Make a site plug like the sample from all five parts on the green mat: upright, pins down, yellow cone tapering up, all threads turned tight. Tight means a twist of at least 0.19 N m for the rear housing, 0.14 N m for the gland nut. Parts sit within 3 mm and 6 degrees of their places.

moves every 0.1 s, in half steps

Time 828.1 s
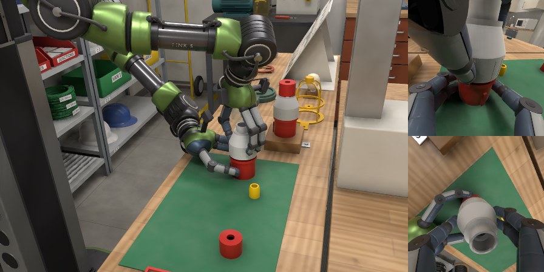C528 R516602438507599487552485416054t500464645i512536647m488535646e437523425 L515615438581526448446500416049t500532645i512466647m488466647e427543519

R502500501501650498500 L494500498500490500500
R502500501501650498500 L494500498501490498500
R500500500501650498500 L493500497500490500500
R500500500501650498500 L492500499500490500500
R499500497501650498500 L494500500500490500500
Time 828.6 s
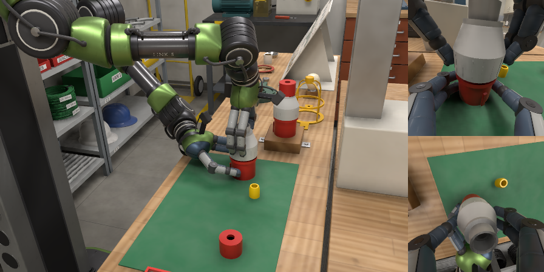C528 R517602437492599488453485413054t500464645i512536647m488535646e427530424 L515615437585526453452500412049t500532645i512466647m488466647e426544519

R501500498501644498500 L496500500500492500500
R501500498501630498500 L496500500500492500500
R500498500499590497500
R499498502498550499500
hold
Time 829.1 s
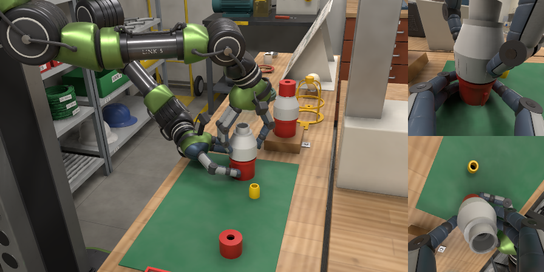C528 R517602437487599497405486472054t500464645i512536647m488535646e422533425 L515615437587526457456500410049t500533645i512467647m488466647e425544519

R497498501500506500500
hold
hold
hold
Rt500513498i500489499m500490499
R497498501500494500500t500501500i500499500m500499500
